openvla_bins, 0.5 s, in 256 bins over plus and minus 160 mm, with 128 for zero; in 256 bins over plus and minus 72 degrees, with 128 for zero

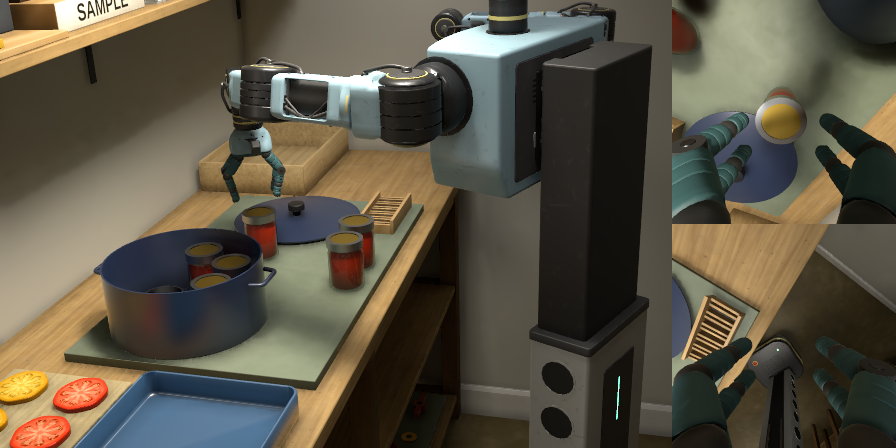R 257 -228 2073, 6 93 37, 96 -15 22, 60, tips 18 -38 131, 19 38 131, -19 39 131, -19 -38 131. L -165 -69 1862, 6 93 37, -97 14 -18, 67, tips 19 42 131, 19 -42 131, -19 -42 131, -19 42 131. Base. Camera 777, -6 -93 -37

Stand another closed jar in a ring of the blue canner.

128 128 128 128 128 128 137 128 128 128 128 128 128 128 128 128 128 128 128 129 145 137 128 128 128 154 128 128 128 128 128 128 128 128 128 128 128 128 128 128 128
